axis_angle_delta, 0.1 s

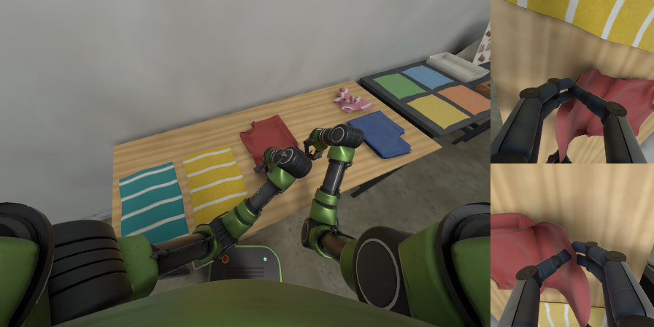R 549 -295 910, 9 4 -99, -92 -39 -10, 0, tips 0 -9 143, 12 8 144, -12 9 145. L 452 -98 919, 14 6 -99, 87 48 15, 0, tips 0 6 142, 12 -7 145, -12 -7 145. Base. Head 0 57. Camera 103 -2 1530, 54 0 -84, 0 -100 0

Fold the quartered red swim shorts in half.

right position: 0.7 0.2 0.7; rotation: 0.51 -0.86 0.00 1.1; thumb: 0.0 1.7 -0.9; index: 0.0 -1.3 -0.6; middle: 0.0 -1.4 -0.7
left position: 0.8 0.2 0.7; thumb: 0.0 -1.6 -0.9; index: 0.0 1.3 -0.6; middle: 0.0 1.3 -0.6
base: 0.0 0.0 0.0
